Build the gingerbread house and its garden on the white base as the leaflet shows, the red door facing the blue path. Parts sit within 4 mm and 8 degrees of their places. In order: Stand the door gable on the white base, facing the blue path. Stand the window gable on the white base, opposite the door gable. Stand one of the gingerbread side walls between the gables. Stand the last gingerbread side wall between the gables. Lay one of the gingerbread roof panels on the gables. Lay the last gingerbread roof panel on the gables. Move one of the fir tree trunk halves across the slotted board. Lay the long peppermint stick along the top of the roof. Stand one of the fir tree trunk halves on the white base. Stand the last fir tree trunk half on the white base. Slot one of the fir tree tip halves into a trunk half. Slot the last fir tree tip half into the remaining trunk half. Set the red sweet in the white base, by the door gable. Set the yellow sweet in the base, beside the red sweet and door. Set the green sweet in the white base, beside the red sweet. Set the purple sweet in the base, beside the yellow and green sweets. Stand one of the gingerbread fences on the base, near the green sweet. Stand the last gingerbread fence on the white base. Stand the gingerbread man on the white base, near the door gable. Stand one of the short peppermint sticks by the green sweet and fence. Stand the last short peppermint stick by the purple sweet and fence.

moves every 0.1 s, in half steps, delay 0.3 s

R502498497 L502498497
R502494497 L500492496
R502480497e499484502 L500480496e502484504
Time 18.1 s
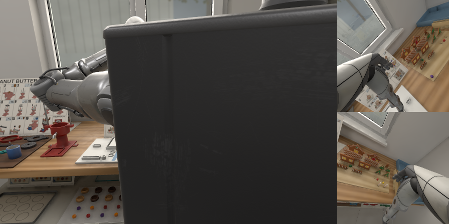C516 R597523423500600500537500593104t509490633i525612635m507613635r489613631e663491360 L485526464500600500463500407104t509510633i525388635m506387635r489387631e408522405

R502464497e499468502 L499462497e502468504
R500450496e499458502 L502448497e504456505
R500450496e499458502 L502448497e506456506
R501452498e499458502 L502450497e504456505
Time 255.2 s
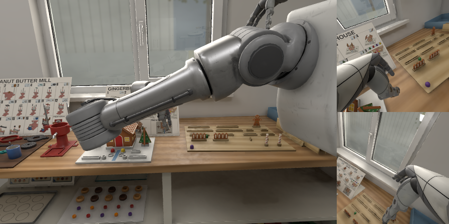C516 R595469481470594513480481596104t509490633i525612635m507613635r489613631e694461460 L497578473530595497475504403022t514476634i517422635m506453580r489457571e453536365

L554506527500538500500
L555506525500538500500
L553506524498536499500
L553506524497536501500
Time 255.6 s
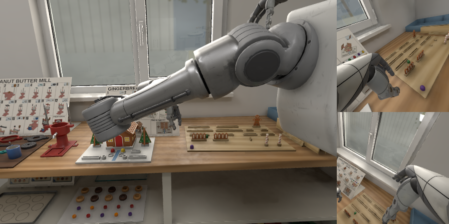C516 R595469481470594513480481596104t509490633i525612635m507613635r489613631e694461460 L508580479528595487449504414022t514476634i517422635m506453580r489457571e456538380

L553506524499538502500
L552504526500538500500
L553506524500538500500
L553506524499536502500
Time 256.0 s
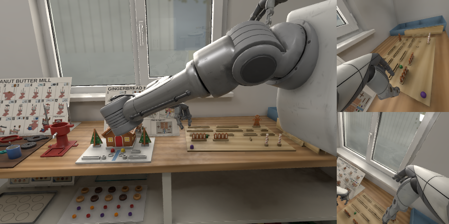C516 R595469481470594513480481596104t509490633i525612635m507613635r489613631e694461460 L519582485524595479427503432022t514476634i517422635m506453580r489457571e463540396

L553506524499536502500
L553506524498538499500
L554510523498538499500
L552512522499536502500
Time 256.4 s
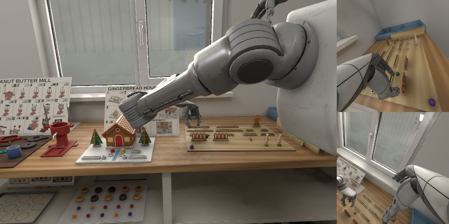C516 R595469481470594513480481596104t509490633i525612635m507613635r489613631e694461460 L530583490517595472411503455022t514476634i517422635m506453580r489457571e473540411

L546516516499532502500
L537520508500526500500
L522524499502514501500
L510522492
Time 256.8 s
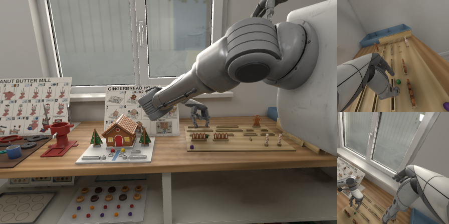C516 R595469482470594513480481596104t509490633i525612635m507613635r489613631e694461460 L540586495509594467402503481022t514476634i517422635m506453580r489457571e488538427

L502516489
L500508493500500500500
hold
hold
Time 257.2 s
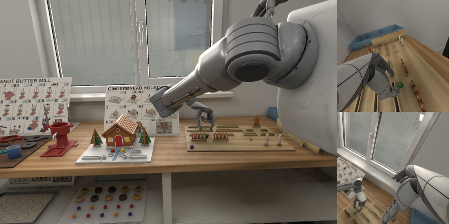C516 R595469482470594513480481596104t509490633i525612635m507613635r489613631e694461460 L546591496504594466400502494022t514476634i517422635m506453580r489457571e495539431

hold
hold
hold
hold
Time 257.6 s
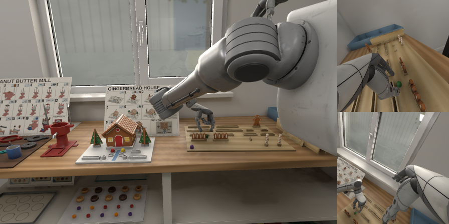C516 R595469481470594513480481596104t509490633i525612635m507613635r489613631e695461460 L546593496504594466400502494022t514476634i517422635m506453580r489457571e495540431

L499498497
L498498496
hold
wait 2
L502514492t500498501i499503500
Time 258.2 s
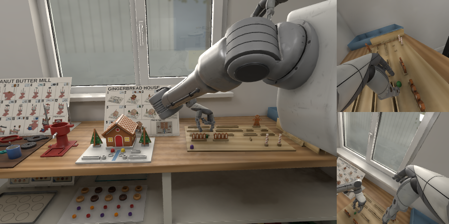C516 R595469481470594513480481596104t509490633i525612635m507613635r489613631e695461460 L545592496504594466400502494022t514476634i517422635m506453580r489457571e495540431

L503530488t500496501i499505500
L501532487
L502522489t501495500i500506500
L501510494t501494500i500506500
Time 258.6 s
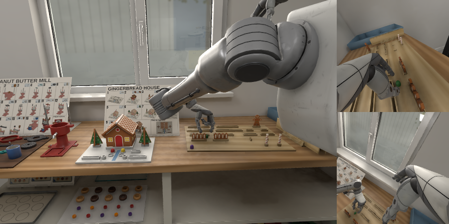C516 R595469481470594513480481596104t509490633i525612635m507613635r489613631e695461460 L545595495504594466400502494021t514476634i516423636m506453580r489457571e495540430

Lt501494500i500506500
Lt501495500i501506500
Lt501495500i501506500
Lt501495500i501506500
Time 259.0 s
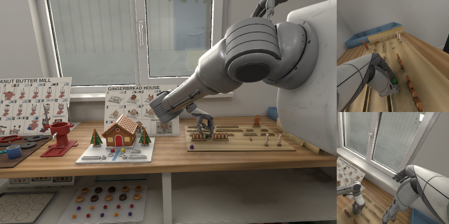C516 R595469481470594513480481596104t509490633i525612635m507613635r489613631e695461460 L546599494504594466400502494011t515469635i516430636m507453580r489457571e495543429

Lt500499500i500503500
Lt500495498i500506498r500500499
Lt501491497i501510496m500500497r500500497
Lt501487496i502512496
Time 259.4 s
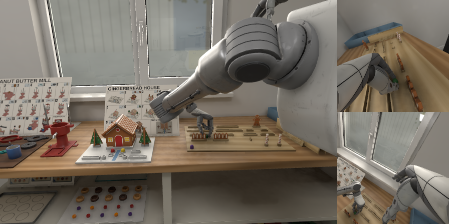C516 R595469481470594513480481596104t509490633i525612635m507613635r489613631e695461460 L546599494504594466400502494005t516465635i517435636m507453580r489457571e495543429

L499496497t501487496i502510496m500500496r500500497
L500486496t501487496i502511496m500500497r500500497
L500472496t501487496m500500497r500500497
L496458495500498500500t501488497m500500497r500500497
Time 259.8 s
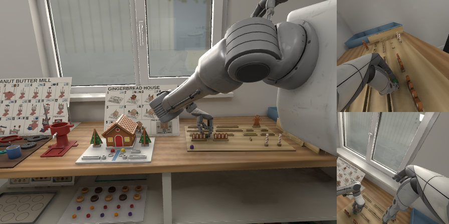C516 R595469481470594513480481596104t509490633i525612635m507613635r489613631e695461460 L546599494504594466400502494004t516465634i517437635m507453578r489456569e495543429

L488448493500492500500t501488497m500500497r500499497
L470446484499480497500t501488497m500500497r500499497
L452450476499470497500t501488496m500500497r500499497e433490453
L441464470499464497500t501488496m500500497r500499497
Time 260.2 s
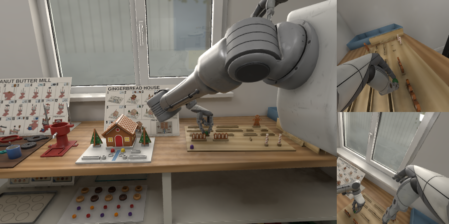C516 R595469481470594513480481596104t509490633i525612635m507613635r489613631e695461460 L545593493505594466400502492004t516464634i517437635m507453574r489456565e493542428

L439478469498462496500t501488496m500500497
L439488469499462495500t501488497m500499497r500499499
L440492471500462496500t501488497r500499499
L440494471499462497500t501488497
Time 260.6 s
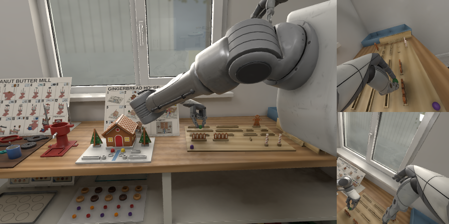C516 R595469481470594513480481596104t509490633i525612635m507613635r489613631e695461460 L535583488513594468405503470004t516464634i517436635m507452570r489455561e479540418

L441494470498462496500t501488496
L442494468498462496500t501488496
L442494468499462497500t501488496
L442494468499462497500t501488497
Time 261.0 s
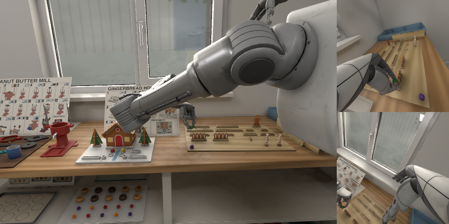C516 R595469481470594513480481596104t509490633i525612635m507613635r489613631e695461460 L522582483524593473417505444004t516464634i517437635m507451568r489454560e467540402

L444494469499462497500t501488497
L443494471499464497500t501488497
L443494471499462497500t501488496
L444494469499462497500t501488496
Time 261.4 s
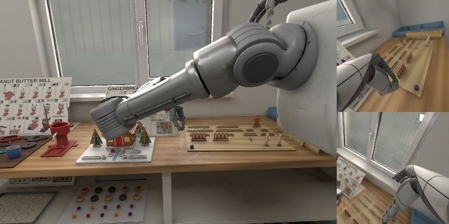C516 R595469481470594513480481596104t509490633i525612635m507613635r489613631e694461460 L510581476533593481437507423004t516465634i517437635m507451568r489454560e458539385

L445494467499462497500t501488496
L444494469499464497500t501488497
L444494469499464497500t501488497e487472436
L446494470499462497500t501488497
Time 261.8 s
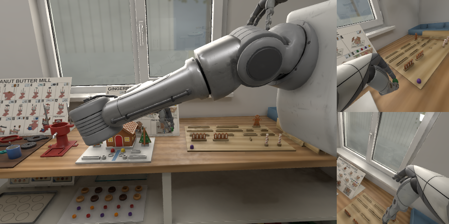C516 R595469481470594513480481596104t509490633i525612635m507613635r489613631e694461460 L497580471539592491461507408004t516464634i517436635m507451568r489454560e453535368

L447492468499462497500t501488496
L445494467499462497500t501488496
L444494469499462497500t501488496
L446494470499462497500t501488497
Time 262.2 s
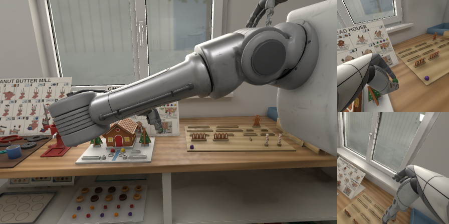C516 R595469481470594513480481596104t509490633i525612635m507613635r489613631e695461460 L485579465542591502488507401004t516464634i517437635m507451568r489454560e450529353

L447494468499462497500t501488497
L447494468500462500500t501488497
L446494470500462500500t501488496
L446494470499462497500t501488496
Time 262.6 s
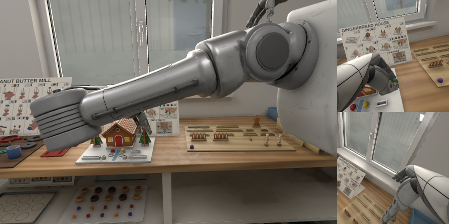C516 R595469481470594513480481596104t509490633i525612635m507613635r489613631e695461460 L472577459542590513517507402004t516464634i517437635m507451568r489454560e450525340

L446494470499462497500t501488496
L446494470498462499500t501488497
L448496469498462499500t501488497
L448496469499462497500t501488497
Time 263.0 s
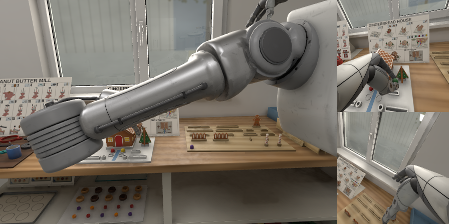C516 R595469481470594513480481596104t509490633i525612635m507613635r489613631e695461460 L460576453539589525544506410004t516464634i517436635m507451568r489454560e453529329

L446494470499462497500t501488496
L447494471498462499500t501488496
L447498471498462499500t501488496
L449506477498462499500t501488497
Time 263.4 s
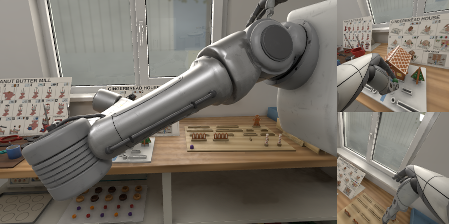C516 R595469481470594513480481596104t509490633i525612635m507613635r489613631e695461460 L448575447532588534567504426004t516464634i517437635m507451568r489454560e458536322

L452516483498462499500t501488497
L460542497498464499500t501488497
L471566513499468497500t501488496
L487576525498478499500t501488496
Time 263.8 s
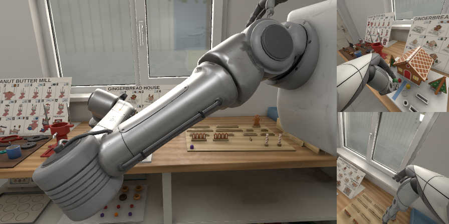C516 R595469481470594513480481596104t509490633i525612635m507613635r489613631e695461460 L436575442523588542585503447004t516464634i517437635m507451568r489454560e462542320

L503570530497490501500t501488496
L509552524499496502500t501488497
L510532515t501488497
L508516507t501488497e503508514
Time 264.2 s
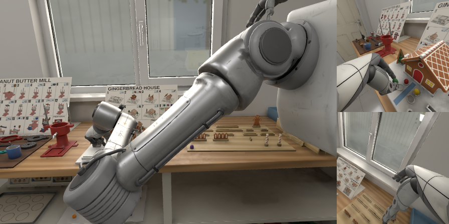C516 R594469481470594513480481596104t509490633i525612635m507613635r489613631e695461460 L430589445516588545594501465004t516464634i517436635m507451568r489454560e468555326

L505506503t501488496
Lt501488496
Lt501488496
Lt501488497
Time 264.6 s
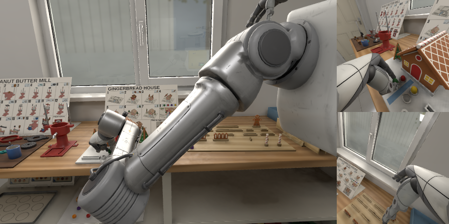C516 R595469481470594513480481596104t509490633i525612635m507613635r489613631e695461460 L431595448515588545594501466004t516464634i517437635m507451568r489454560e471560331

Lt501488497
Lt501488497
Lt501488496
L503498499t501488496
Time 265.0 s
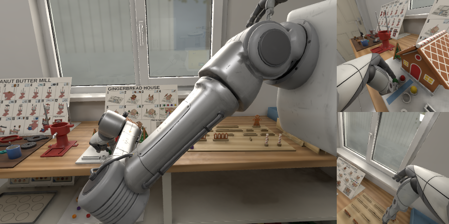C516 R595469481470594513480481596104t509490633i525612635m507613635r489613631e695461460 L431596448515588545594501466004t516464634i517437635m507451568r489454560e471560331

Lt501488496
L503496499t501488497
L503496499t501488497
Lt501488497
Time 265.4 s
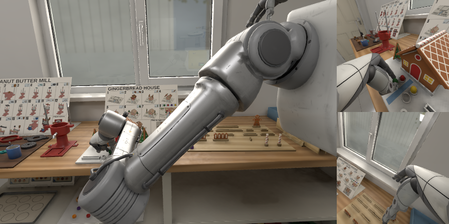C516 R595469481470594513480481596104t509490633i525612635m507613635r489613631e695461460 L431596448515588545594501466004t516464634i517437635m507451568r489454560e471560331

Lt501488496
L503500499t501488496
L504504498498500499500t501488496
L502508497497500501500t501488497
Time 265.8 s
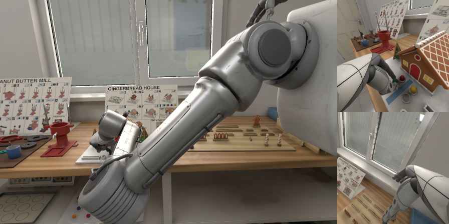C516 R595469481470594513480481596104t509490633i525612635m507613635r489613631e695461460 L431596448515588545594501466004t516464634i517437635m507451568r489454560e471560331

L501508498t501488497
L501504498t501488497
L500502496t501488496
L500500496496500502500t501488496
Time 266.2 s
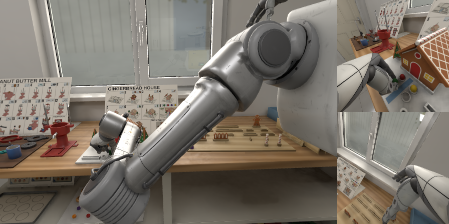C516 R595469481470594513480481596104t509490633i525612635m507613635r489613631e695461460 L431597448515589544594501466004t516464634i517437635m507451568r489454560e471561331

L503498499487500506500t501488496
L505498503480500509500t501488497
L506498506483500509500t501488497
L505498503490500506500t501488497
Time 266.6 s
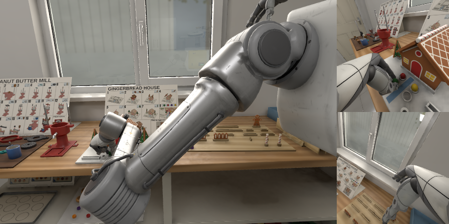C516 R595469481470594513480481596104t509490633i525612635m507613635r489613631e695461460 L431598448514590542594501466004t516464634i517436635m507451568r489454560e471561332

L503498499t501488496
L503496499t501488496
Lt501488496
Lt501488497
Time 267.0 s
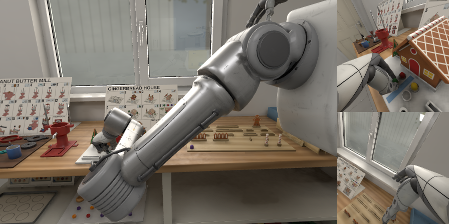C516 R595469481470594513480481596104t509490633i525612635m507613635r489613631e695461460 L431599449509594532594502466004t516464634i517436635m507451568r489454560e469559336

Lt501494498i501506498
L503498499t500501500i500501500
Li500499500
hold
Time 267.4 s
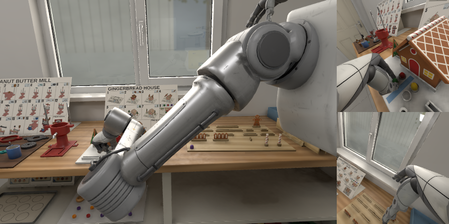C516 R594469481470594513480481596104t509490633i525612635m507613635r489613631e695461460 L431599449509594532594502466004t516464634i517436635m507451568r489454560e469559336

Lt500501500i500499500
Li500499500
Lt499505500i499495500m500500501r500500501
L502496497t499508500i499490500m500499504r500502505
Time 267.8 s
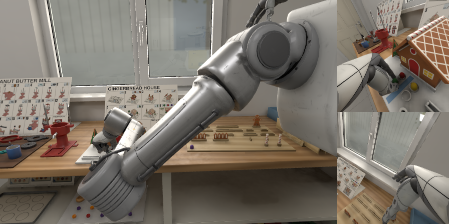C516 R595469481470594513480481596104t509490633i525612635m507613635r489613631e695461460 L431599449509594532594502466007t516466634i517434636m507451568r489454560e469559336

L501486494t498509500i499489500m500501507r500501506
L499472490m500501504r500501506
L501458487500502500500m500502507r500501506
L507442481r500501505
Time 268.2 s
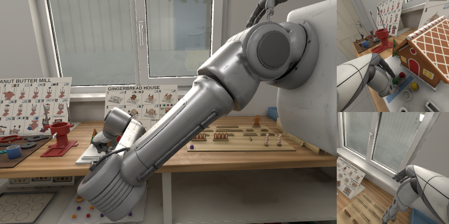C516 R595469481470594513480481596104t509490633i525612635m507613635r489613631e695461460 L431598449510594532594502466016t515472634i517427636m507451570r489455563e469559336

L530438485500510500500m500500505e479466481
L566446495500522500500e482470483
L593464504500528500500m500500502r500500501e489482491
L607482512500532500500
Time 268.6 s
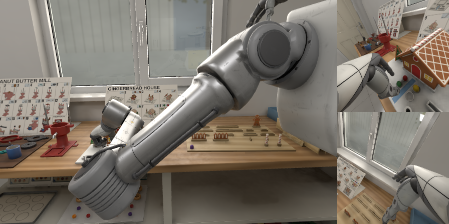C516 R594469481470594513480481596104t509490633i525612635m507613635r489613631e695461460 L432589446510594532593502464022t514476634i516422636m507453578r489456570e467556333

L608494518498532499500
L609500520499532497500
L611504521501534498500
L611504521501534498500e501508526
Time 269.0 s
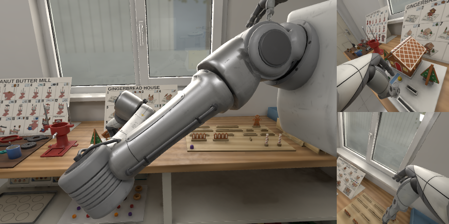C516 R595469481470594513480481596104t509490633i525612635m507613635r489613631e695461460 L455583448516594528583503444022t514476634i516422636m507453580r489456571e464552331

L611504521501532498500e499508532
L611504521501532498500
L611506521499532497500
L611504521501534498500
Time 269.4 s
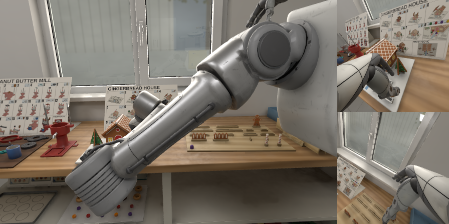C516 R595469481470594513480481596104t509490633i525612635m507613635r489613631e694461460 L475584452522594525569503428022t514476634i516422636m507453580r489456571e465554334

L611506521501532498500
L608508522501532498500
L597512520501528498500
L581516516501522498500
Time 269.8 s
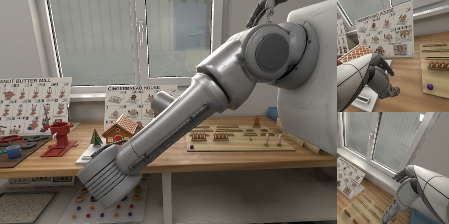C516 R595469481470594513480481596104t509490633i525612635m507613635r489613631e694461460 L501586457528594518548502412022t514476634i516422636m507453580r489456571e467559345

L560520512501516498500
L534522506
L515520502
L505512499
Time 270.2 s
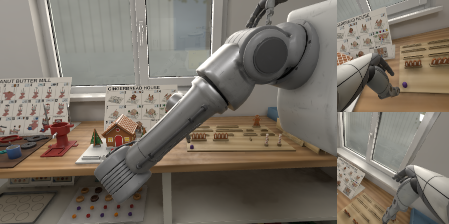C516 R595469481470594513480481596104t509490633i525612635m507613635r489613631e694461460 L517589461531594514534502406022t514476634i516422636m507453580r489456571e470563352

L503504499
hold
hold
hold
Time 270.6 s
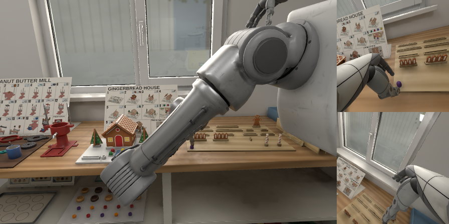C516 R595469481470594513480481596104t509490633i525612635m507613635r489613631e694461460 L520592462532594513532502405022t514476634i516422636m507453580r489456571e473566354

L506514501t501496500i500505500
L512530503t501495500i500506500e510510506
L512530503t501495500i500506500e510510506
L508522502t501496500i500507500e510510503
Lt501496500i500506500e508506502
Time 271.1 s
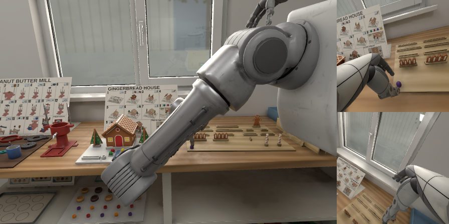C516 R595469481470594513480481596104t509490633i525612635m507613635r489613631e694461460 L521594462532594513532502405021t514476634i516422636m507453580r489456571e474567354

L502502497t501496500i501507500
Lt501496500i501507500
Lt501496500i501507500
Lt501496500i501507500
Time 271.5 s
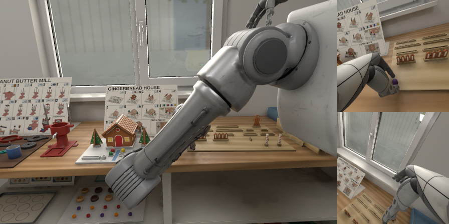C516 R595469481470594513480481596104t509490633i525612635m507613635r489613631e694461460 L522599463532594513532502405011t515470634i516431636m507453580r489456571e475569354

Lt500498500i500504499
Lt501494498i501507497m500500498r500500499
Lt501489496i501511495m500500496r500500497
Lt501487496i502511496
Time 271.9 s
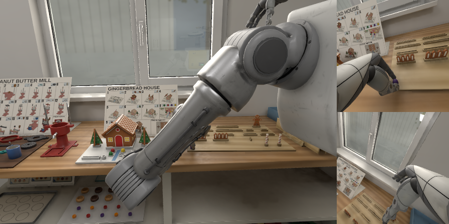C516 R595469481470594513480481596104t509490633i525612635m507613635r489613631e694461460 L522599463532594513532503405005t516467635i517437637m507453580r489456571e475569353

L503496499t501487496i502511496m500500496r500500497
L503486499t501487497m500500497r500500497
L499476497t501488497m500500497r500500497
L489472496499496502500t501488497m500500497r500500497
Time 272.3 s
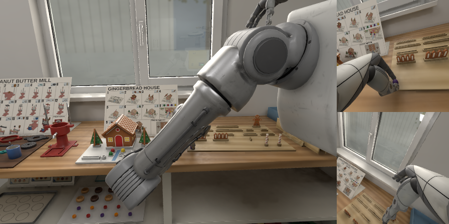C516 R595469481470594513480481596104t509490633i525612635m507613635r489613631e694461460 L522599463532594513532502405004t516466634i517439635m507453577r489456569e475569354

L476470493497488501500t501488496m500500497r500499497
L457476491497478501500t501488496m500500497r500499497
L441482486498470503500t501488496m500500497r500499497
L433488484497466505500t501488497m500500497r500499497
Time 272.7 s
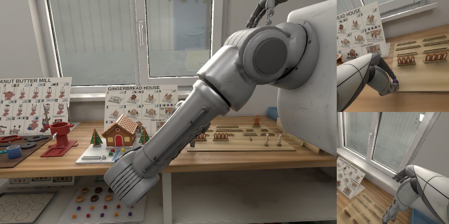C516 R595469481470594513480481596104t509490633i525612635m507613635r489613631e694461460 L521594462531594513534502406004t516466634i518439635m507453573r489456565e474567354

L430492484496464502500
L429496483496464502500t501488497m500499498r500499499
L429496483497464505500
L429496483497464505500e500500496
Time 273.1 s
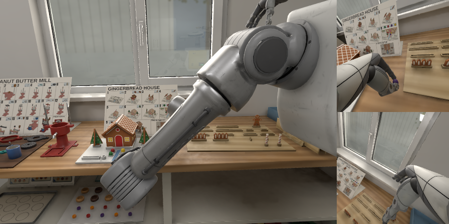C516 R595469481470594513480481596104t509490633i525612635m507613635r489613631e694461460 L510591460527595517551501414004t516466634i518439635m507453570r489455562e474567351

L429496486495462504500e497498501
L429494486495462504500
L429494486497464505500
L428496485497464505500
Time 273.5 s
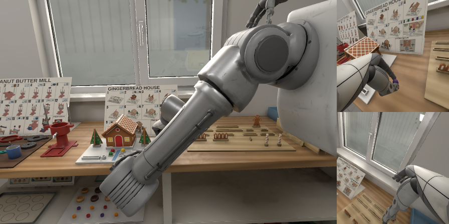C516 R595469481470594513480481596104t509490633i525612635m507613635r489613631e694461460 L494591457521595521572500431005t516466634i518439635m507452568r489454561e474567347

L429496483495464504500
L430496484495462504500e498500515
L429494486497462505500
L429494486497464505500
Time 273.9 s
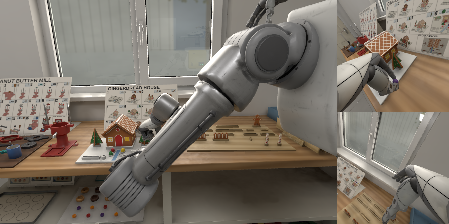C516 R595469481470594513480481596104t509490633i525612635m507613635r489613631e694461460 L478590454512596524588500453005t516466634i518439635m507452568r489454561e474568347

L429496486495464504500
L431500487495464504500
L434504489495466504500e496498526
L442508491498470503500e496496523
